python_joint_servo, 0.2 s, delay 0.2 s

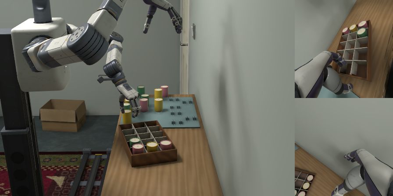R joints 112 52 -67 102 -97 103 -132, 519 -247 549, 0 0 -100, 100 0 0, 96, tips 15 -12 123, 21 106 124, 4 106 125, -13 107 122, -28 104 102. L joints 70 43 -103 131 29 -58 61, 388 46 113, 1 0 -100, -73 68 -1, 60, tips 15 -10 125, 24 -84 126, 6 -84 125, -10 -40 66, -21 -39 59. Torso joints 783. Base. Camera 393 -1598 786, 5 94 -34, 100 -6 -2
right.servo_j([1.949, 0.902, -1.164, 1.784, -1.694, 1.793, -2.307])
right.gripper.move(0.096)
right.move_thumb(0.015, -0.012, 0.123)
right.move_index(0.021, 0.106, 0.124)
right.move_middle(0.004, 0.106, 0.125)
right.move_ring(-0.013, 0.107, 0.122)
right.move_little(-0.028, 0.104, 0.102)
left.servo_j([1.220, 0.754, -1.794, 2.286, 0.498, -1.019, 1.065])
left.gripper.move(0.060)
left.move_thumb(0.015, -0.010, 0.125)
left.move_index(0.024, -0.084, 0.126)
left.move_middle(0.006, -0.084, 0.125)
left.move_ring(-0.010, -0.040, 0.066)
left.move_little(-0.021, -0.039, 0.059)
torso.move(0.783)
base.move(0.000, 0.000, 0.000)

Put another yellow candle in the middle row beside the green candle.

right.servo_j([1.947, 0.903, -1.165, 1.784, -1.695, 1.792, -2.308])
left.servo_j([1.342, 1.096, -1.957, 2.298, 0.692, -0.638, 0.621])
left.move_thumb(0.015, -0.009, 0.124)
left.move_index(0.024, -0.085, 0.126)
left.move_middle(0.006, -0.085, 0.125)
left.move_little(-0.021, -0.039, 0.060)
torso.move(0.784)
